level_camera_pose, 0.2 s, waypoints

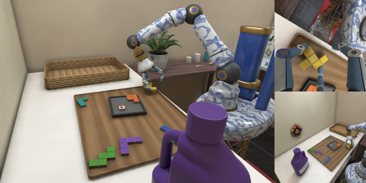R 102 408 994, 47 88 -3, 38 -23 -90, 84, tips 0 -46 146, 38 23 147, -51 30 147. Camera 471, 1 42 91, 100 -2 0
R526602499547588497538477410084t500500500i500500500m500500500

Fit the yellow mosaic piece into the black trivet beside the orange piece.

R525601497547588494532476408069t500509498m510488500
